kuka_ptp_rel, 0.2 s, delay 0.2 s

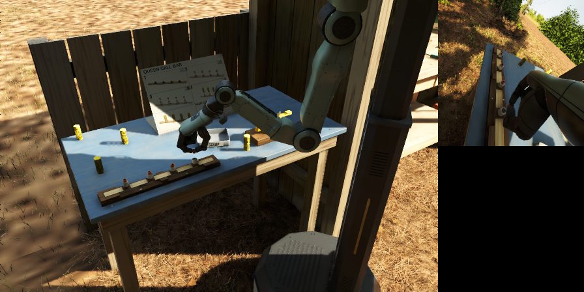R joints -20 3 125 2 -90 -3, 515 188 919, 0 0 -100, 91 40 0, 0, tips 22 41 128, 25 68 130, 8 53 78, -14 50 70. Torso joints 662. Base. Camera -4 1171 1641, 33 -78 -53, -93 -38 -2

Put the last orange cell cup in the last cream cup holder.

PTP_REL {A1 0.01, A2 -0.29, A3 -0.35, A4 0.00, A5 0.63, A6 -0.04}
